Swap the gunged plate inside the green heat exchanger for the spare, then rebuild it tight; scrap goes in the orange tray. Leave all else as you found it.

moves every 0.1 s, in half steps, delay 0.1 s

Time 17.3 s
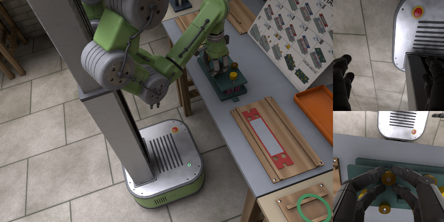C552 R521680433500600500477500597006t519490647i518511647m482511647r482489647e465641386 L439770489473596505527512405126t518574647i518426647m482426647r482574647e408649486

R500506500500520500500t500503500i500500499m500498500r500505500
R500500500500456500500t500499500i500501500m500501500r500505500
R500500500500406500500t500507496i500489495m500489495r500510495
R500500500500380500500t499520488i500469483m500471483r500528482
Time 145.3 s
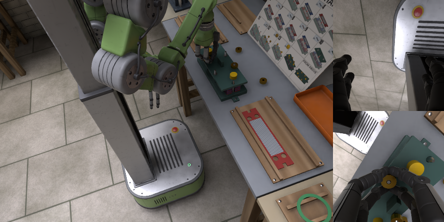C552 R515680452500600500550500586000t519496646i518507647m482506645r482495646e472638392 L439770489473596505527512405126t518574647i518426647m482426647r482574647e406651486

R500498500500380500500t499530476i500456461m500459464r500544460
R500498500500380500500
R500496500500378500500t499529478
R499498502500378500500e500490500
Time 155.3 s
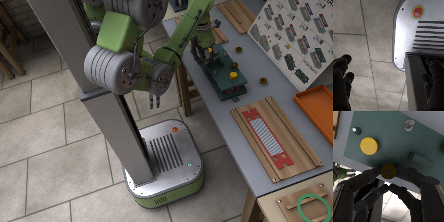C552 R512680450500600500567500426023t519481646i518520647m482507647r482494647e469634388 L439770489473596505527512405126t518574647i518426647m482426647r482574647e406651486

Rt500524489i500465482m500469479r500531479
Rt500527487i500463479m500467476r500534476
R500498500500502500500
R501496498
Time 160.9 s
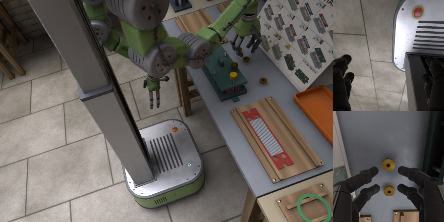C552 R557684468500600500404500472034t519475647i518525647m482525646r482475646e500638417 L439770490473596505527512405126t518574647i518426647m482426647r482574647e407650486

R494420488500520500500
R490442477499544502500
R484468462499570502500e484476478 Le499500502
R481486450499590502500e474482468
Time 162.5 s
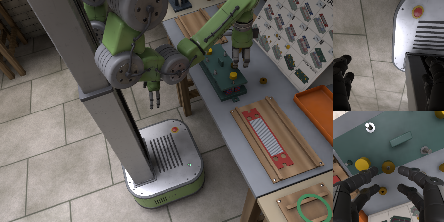C552 R545677438500600500511500599034t519475646i518525647m482525646r482475646e483634399 L439770489473596505527512405126t518574647i518426647m482426647r482574647e406651486

R500522500t500505500i500495500m500496500r500504500
R498510499
Ri500495500r500504500
Rt500505500i500495500m500496500r500504500
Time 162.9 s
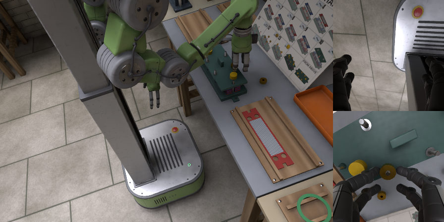C552 R545681439500600500511500599026t519479646i518521646m482522646r482478646e482638398 L439770489473596505527512405126t518574647i518426647m482426647r482574647e406651486

Ri500495500m500496500r500504500
Rt500499500i500499500r500504500
Rt500499500m500496501r500504501
Ri500500499m500496500r500504500
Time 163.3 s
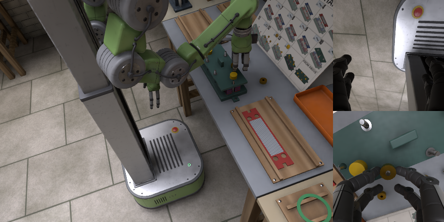C552 R545681439500600500511500599024t519479647i518519647m482518646r482482646e482638398 L439770489473596505527512405126t518574647i518426647m482426647r482574647e406651486

Rm500496500r500505500
Rm500495500r500506500
Rm500495500
Rm500495500r500505500
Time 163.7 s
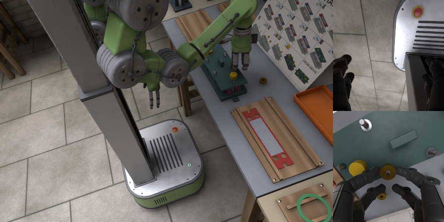C552 R545681439500600500510500599025t519479647i518520646m482513647r482488647e482638398 L439770489473596505527512405126t518574647i518426647m482426647r482574647e406651486

Rm500495500r500506500
Rm500495500r500506500
Rm500495500r500505500
Rt500509497i500489497m500490495r500511495
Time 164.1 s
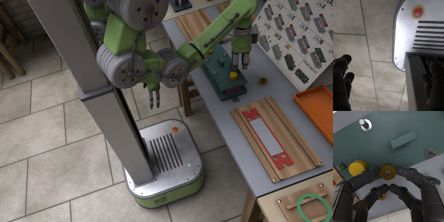C552 R545681439500600500510500599025t519479647i518520646m482508647r482494647e482638398 L439770489473596505527512405126t518574647i518426647m482426647r482574647e406651486

Rt500525489i500468484m500470480r500531479
Rt500536478i500453467m500456461r500544460
Rt500538475i500450461m500454456r500546454
Rt500538475m500454457r500546455
Rt499537476i500450462m500454458r500546456
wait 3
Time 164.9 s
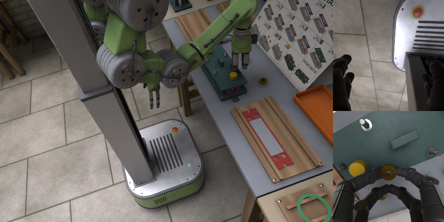C552 R545681438500600500510500599018t518483645i518518645m482505645r482496645e482638398 L439770489473596505527512405126t518574647i518426647m482426647r482574647e406651486

R502498504500476500500
R501498508500450500500
R500498510500438500500
R498498509499438502500
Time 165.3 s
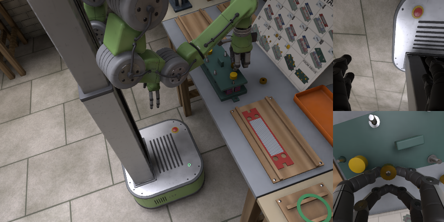C552 R545681439500600500489500599019t519483645i518518645m482505645r482496645e482637398 L439770489473596505527512405126t518574647i518426647m482426647r482574647e406651486

R495498509499436502500
R495498509500440500500
R496498505500462500500
hold
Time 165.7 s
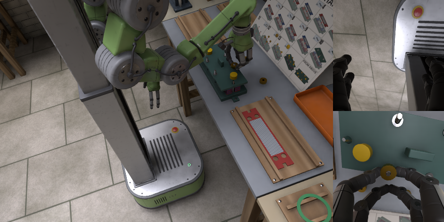C552 R544681441500600500449500586018t518483645i518518645m482505645r482496645e482635399 L439770489473596505527512405126t518574647i518426647m482426647r482574647e406651486

hold
hold
hold
R496498505500470500500t501536478m500455459r500545458
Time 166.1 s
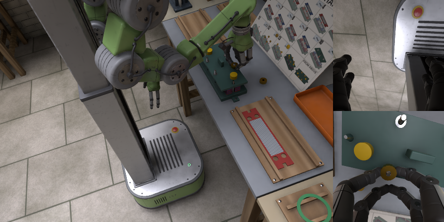C552 R544681441500600500448500585018t518483645i518518645m482505645r482496645e482635399 L439770489473596505527512405126t518574647i518426647m482426647r482574647e406651486

R494498508500440500500i500451463m500455460
R491498508500428500500t500535479i500451464m500456461r500545460
R491498505500432500500t499528485i500460476m500464473r500537472
R495498504500456500500t499510496i500484494m500486493r500514493
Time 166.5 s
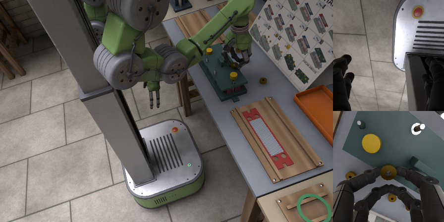C552 R543681443500600500419500558019t519483645i518518645m482505645r482496645e481633399 L439770489473596505527512405126t518574647i518426647m482426647r482574647e406651486

Rt500499500i500500501m500500501r500500501
Rt500499500i500501500m500501500r500499500
R497500498t500498500i500501499m500501499r500499499
Rt500498500i500502499m500501499r500499499
Rt500494500i500506499m500506500r500494499
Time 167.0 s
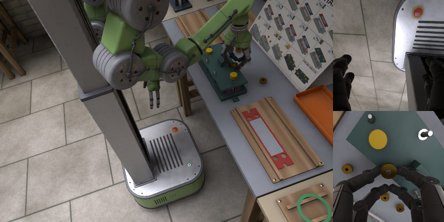C552 R543681443500600500412500547023t519481646i518520647m482507646r482493646e481632399 L439770490473596505527512405126t518574647i518426647m482426647r482574647e406651486

Rt499493501i500509500m500515501r500486501
Ri500511500m500515501r500484501
Rt499499501i500512501
R494498498t500502500i500512500
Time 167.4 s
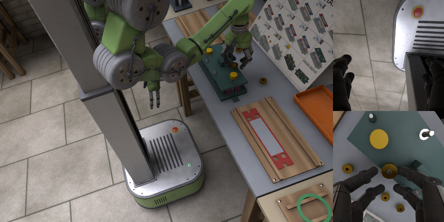C552 R543681443500600500412500547032t518474647i518522646m482519646r482482646e481632399 L439770490473596505527512405126t518574647i518426647m482426647r482574647e406651486

R493488499i500513501m500502500r500497500
R491478498500506500500t500503500i500506501m500498500r500503500
R487480490500536500500t500508500i500504501m500496500r500505500
R486488482500568500500t500505500m500496500
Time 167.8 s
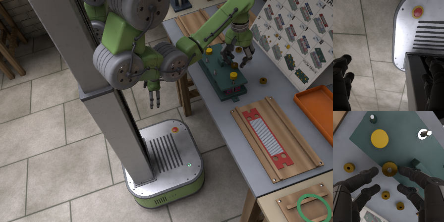C552 R543678443500600500414500550036t518477647i518528646m482523646r482478647e481632398 L439770490473596505527512405126t518574647i518426647m482426647r482574647e406651486

R487500480500584500500t500505500m500496500r500505500e487508490
R491510483500586500500t500505500m500496500r500505500
R494518488500588500500t500505500m500496500r500505500
R499518494500582500500t500505500m500496500r500505500
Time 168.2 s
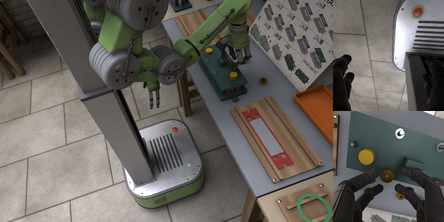C552 R540678439500600500450500587029t518483647i518528646m482518646r482483647e479633397 L439770489473596505527512405126t518574647i518426647m482426647r482574647e406651486

R501512498500552500500t500505500m500496500r500505500
R500504500500510500500t500505500m500496500r500505500
R498500499500452500500t500505500m500496500r500505500
R498500499500404500500t500500499m500496500r500505500
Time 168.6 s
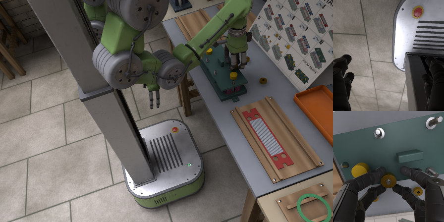C552 R540681439500600500481500598022t518490647i518528646m482513646r482489647e479637396 L439770489473596505527512405126t518574647i518426647m482426647r482574647e406651486

R500500500500382500500t500499500m500496500r500503500
R499500502499376502500m500495500r500500499
R488502496499372502500m500495500
R479506491500372500500m500495500r500498500
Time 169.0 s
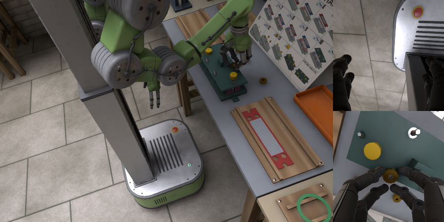C552 R543680440500600500422500562019t519488647i518523646m482509646r482492647e480633397 L439770490473596505527512405126t518574647i518426647m482426647r482574647e406651486

R478508486500370500500t500510496i500490497m500491496r500511496e487496490
R494498495501372498500t500523488i500468487m500473483r500530483e498500499
R503500500500374500500t500532478i500453473m500460466r500545465e502500501
R503500500500376500500t499528479i500460473m500459462r500548458e498502499
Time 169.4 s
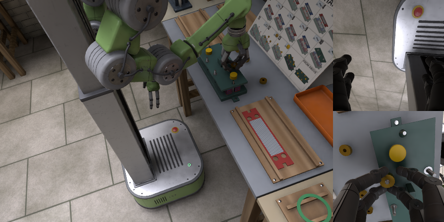C552 R540681439500600500403500476001t519497644i518514643m482503645r482491647e478631396 L438770489473596505527512405126t518574647i518426647m482426647r482574647e406651486

R501500498500376500500i500464476m500459463r500548459e498502499
R501498498500376500500t499524482i500467478e500500500
R502498501500374500500t499494505i500511506m500502503r500503500e502500501
R502500501500374500500t499502500i500492500m500487494r500518491e502502501
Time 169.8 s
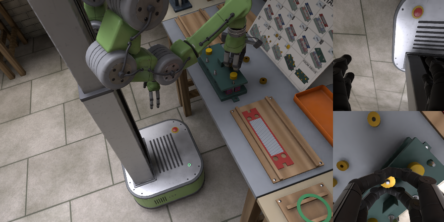C552 R540681439500600500469500405000t519503641i518508641m482502644r482493646e478631396 L439770489473596505527512405126t518574647i518426647m482426647r482574647e406651486

R502500501502376501500t499492505i500509505m500503502r500502500e500500500
R500500500502376501500t499499500i500494498m500490495r500514493e500500500
R500502500500376500500t499513492i500474486m500471481r500533479
R500502500500384500500t499519487i500464478m500464473r500540471e502498501
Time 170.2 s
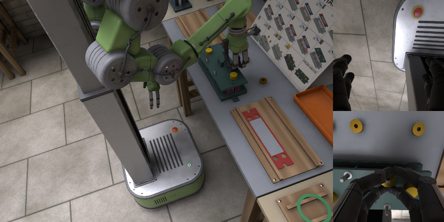C552 R540680439500600500545500411000t519502643i518513645m482504646r482492647e478631396 L439770489473596505527512405126t518574647i518426647m482426647r482574647e406651486

R499500502500426500500t500511493i500473485m500474482r500531480
R499500502500470500500t500495501i500489496m500495496r500510494
Rt500484504i500501501m500510501r500495499
Rt499484505i500502502m500511502r500493500
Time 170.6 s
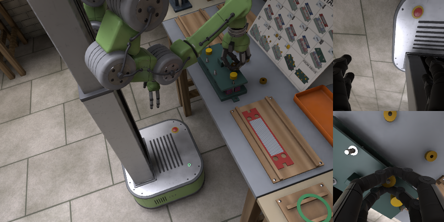C552 R540681439500600500586500448000t519502642i518512645m482503645r482493647e478631396 L439770489473596505527512405126t518574647i518426647m482426647r482574647e406651486

Rt499486504
Rt499492502m500507502r500495501
Rt500497501i500501500m500504501
Rt500500501m500501500r500499500
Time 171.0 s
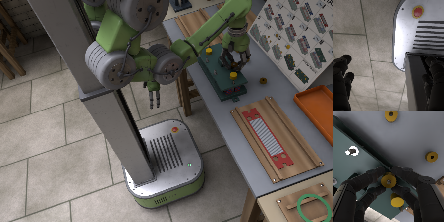C552 R540681439500600500586500448014t518484647i518514647m482515647r482486647e478631396 L439770490473596505527512405126t518574647i518426647m482426647r482574647e406651486

R501500498t500501500
hold
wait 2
R498494499500548500500
R498488499500598500500
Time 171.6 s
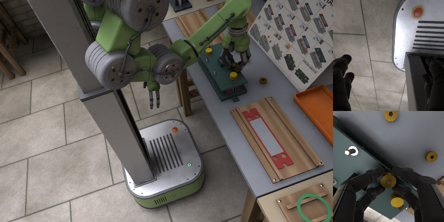C552 R540681439500600500586500448013t518485647i518514647m482515647r482486646e478631396 L439770489473596505527512405126t518574647i518426647m482426647r482574647e406651486

R500490500500620500500
R500496503500620500500r500495502
R499498502500620500500
R499498502500620500500r500499500
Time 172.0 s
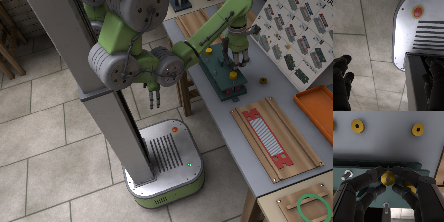C552 R540679439500600500515500401013t518485647i518514647m482515647r482486647e479635396 L439770489473596505527512405126t518574647i518426647m482426647r482574647e406651486

R500500500500620500500
R500500500500622500500
R500500497500620500500e502506501
R498500499500620500500e500494500
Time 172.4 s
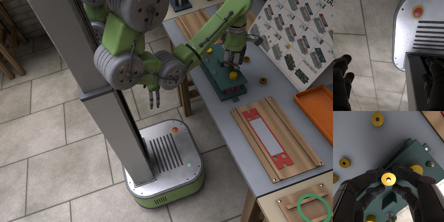C552 R540679439500600500442500418013t518485647i518514647m482515647r482485646e479639397 L439770489473596505527512405126t518574647i518426647m482426647r482574647e406651486

R498500499500620500500
R500500500500620500500e502504501
R499500502500620500500e502498501
R499502502500620500500e500498500
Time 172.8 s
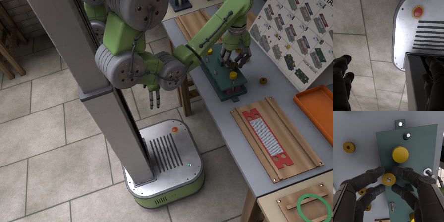C552 R540679439500600501400500491013t518485647i518514647m482514646r482485646e480639397 L439770489473596505527512405126t518574647i518426647m482426647r482574647e407650486

R500500500500622500500e500500500
R501498498500622500500e500500500
R500498497500620500500e500498500
R498500499500620500500e500502500
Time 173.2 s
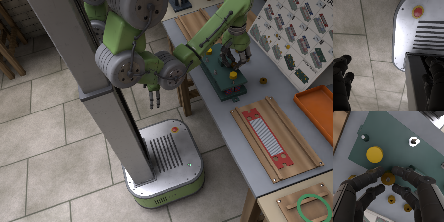C552 R540679439500600500429500571011t518485647i518513646m482514646r482485646e480639397 L439770489473596505527512405126t518574647i518426647m482426647r482574647e407650486

R499500502500620500500e500502500
R499500502500620500500e500500500
R500500500500622500500e500500500
R500500497500622500500e500502500
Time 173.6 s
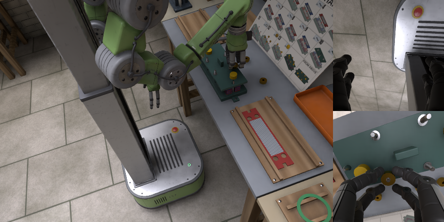C552 R540679439500600500508500600013t518485647i518514646m482514646r482485646e480639397 L439770489473596505527512405126t518574647i518426647m482426647r482574647e407650486

R500502497500620500500e500504500
R500506500501620498500t500503500i500498500m500498500r500502500e498504499
R500508500501620498500t500506500i500495500m500496500r500505500
R498508499500612500500m500496500
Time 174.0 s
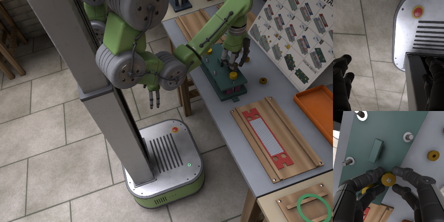C552 R540680439500600500587500549010t518487647i518513646m482513646r482486646e480640397 L439770489473596505527512405126t518574647i518426647m482426647r482574647e406651486

R500504500500572500500t500506500i500495500m500496500r500505500
R500502500500520500500t500501500i500495500m500495500r500505500
R500498500500456500500i500495500m500495500r500505500
R498498499500408500500i500496500m500495500r500505500
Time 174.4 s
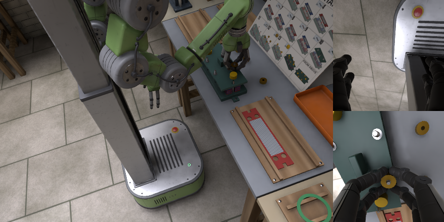C552 R540681439500600500600500510000t518492647i518508647m482510647r482491647e480642398 L439770489473596505527512405126t518574647i518426647m482426647r482574647e406651486

R498500499500384500500t500508496i500490495m500490495r500510495e492474494 Le500502500
R498500499500380500500t500523488i500471481m500472482r500529481
R498500499500380500500t500533477i500457464m500458465r500543464
R500498500500380500500t500534475i500454459m500457461r500544460
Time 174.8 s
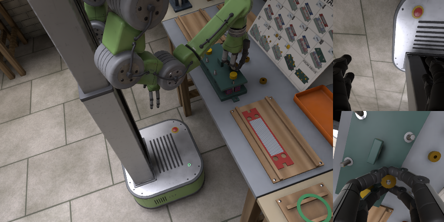C552 R540681439500600500566500575000t519495645i518506646m482505645r482495646e479638397 L439770489473596505527512405126t518574647i518426647m482426647r482574647e406651486

R498496499500380500500t499530477m500460464r500542462
R498496499500378500500t499529478i500455460m500460465
R500496500500380500500e497472498 Le500502500
R498496499500380500500e498480499
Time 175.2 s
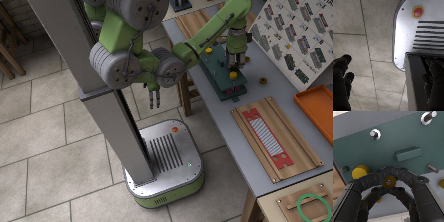C552 R540681439500600500485500599000t520499643i518506646m482502643r482496645e478634396 L439770489473596505527512405126t518574647i518426647m482426647r482574647e406651486

R498496499500380500500r500543462e500494500
R498498499500380500500
R498496499500380500500t498526480e500496500
R498496499500380500500t498525481e500498500
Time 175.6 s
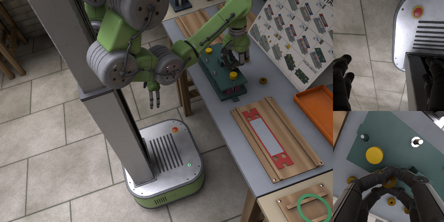C552 R540681439500600500415500553000t520502642i518506647m482502643r482495645e478631396 L439770490473596505527512405126t518574647i518426647m482426647r482574647e406651486

R498498499500380500500i500454458e500500500
R498498499500380500500e500502500
R498498499500380500500e500504500 Le503498500
R498498499500380500500
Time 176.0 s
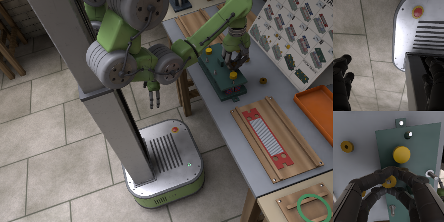C552 R540681439500600500409500459000t520502641i518507647m482501643r482495645e478631396 L439770490473596505527512405126t518574647i518426647m482426647r482574647e406651486

R498498499500380500500r500544461e500498500
R498498499500380500500i500452457e500502500
R500498497500378500500r500545460e500502500
R500498497502378501500e500502500
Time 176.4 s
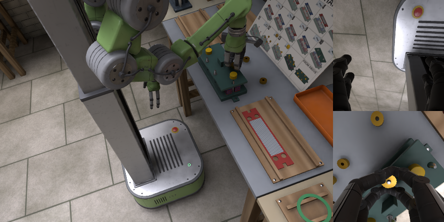C552 R540681439500600500472500404000t520502641i518508647m482501643r482494646e478631396 L439770489473596505527512405126t518574647i518426647m482426647r482574647e406651486

R500498497502380501500m500461466 Le506498499
R500498500500380500500e500498500
R500498500500380500500r500546459 Le503498500
R500498500500388500500m500462467r500546460e502502501
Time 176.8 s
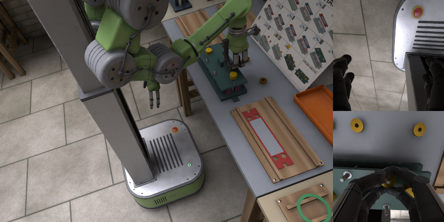C552 R540681439500600500546500411000t520503641i518508647m482501643r482493646e478630396 L439770489473596505527512405126t518574647i518426647m482426647r482574647e406651486

R500500500500428500500t499516490i500461471m500471479r500537473 Le503498500
R500498500500472500500t499498500i500484490m500493496r500514491e500506500
Rt499485505i500504498m500511503r500495499
Rt499484506i500506499m500514504r500492501
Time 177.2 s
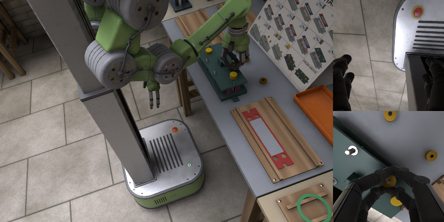C552 R540681439500600500585500448000t520502641i518509648m482501643r482494646e478630396 L439770489473596505527512405126t518574647i518426647m482426647r482574647e406651486

R500498500500500500500t499486505m500514504
Rt499492502i500506501m500511503r500493501
Rt500498500i500502500r500497500
Rm500501500r500499500
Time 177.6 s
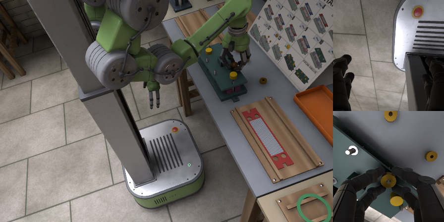C552 R540680439500600500585500448013t519485647i518514646m482515647r482486647e478631396 L439770489473596505527512405126t518574647i518426647m482426647r482574647e406651486

Rm500498500
Rt500501500
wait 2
R498494499500548500500
R498488499500596500500
